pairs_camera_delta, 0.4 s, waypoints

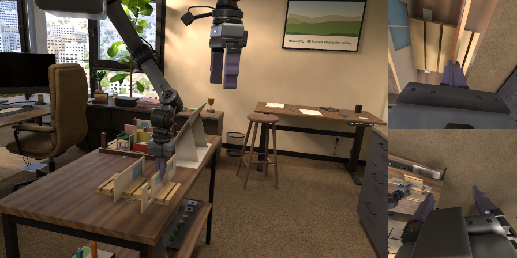R 66 -112 699, -5 97 25, 22 26 -94, 94. L -125 163 1141, -5 97 25, 97 11 -23, 5. Base. Camera 544, 5 -97 -25

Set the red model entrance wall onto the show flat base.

R: position x=+0 y=+0 z=+0 | L: position x=-6 y=-101 z=-1 grip=-5 | base forward=+0 left=+0 turn_left=+0.0
